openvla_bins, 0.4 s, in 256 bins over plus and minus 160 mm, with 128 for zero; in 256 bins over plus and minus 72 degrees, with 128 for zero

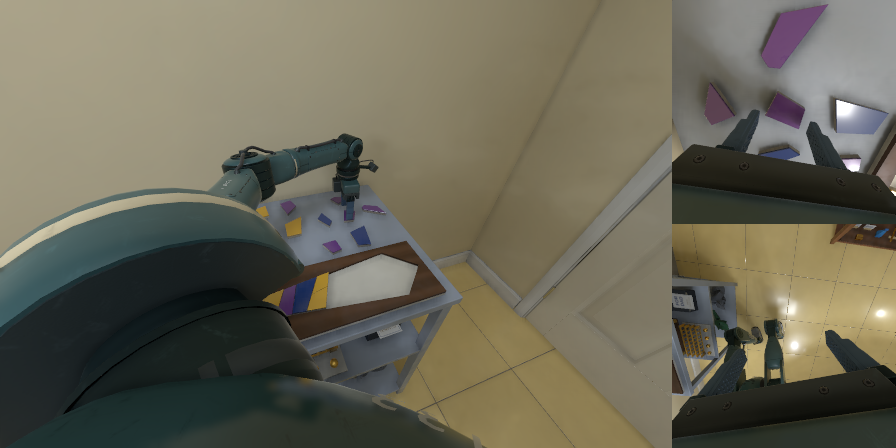R 393 230 46, 0 76 64, 62 51 -60, 110. L 36 -50 782, 0 77 64, 18 63 -75, 67. Base. Head 52 40. Camera 502, 0 -77 -64

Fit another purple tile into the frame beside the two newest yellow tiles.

128 128 128 128 128 128 255 128 136 135 128 128 128 154 128 128 128 128 128
